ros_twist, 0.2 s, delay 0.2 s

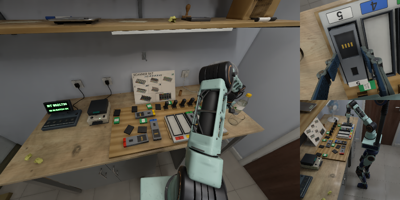R 468 -396 85, 3 1 -100, -14 99 0, 57. Base. Camera 4 130 703, 74 -4 -67, -5 -100 0

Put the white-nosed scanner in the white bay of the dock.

twist: {linear: {x: 0.000, y: 0.000, z: 0.000}, angular: {x: 0.00, y: 0.00, z: 0.00}}
gripper: {position: 0.072}
cmd_vel: {linear: {x: 0.000, y: 0.000}, angular: {z: 0.00}}
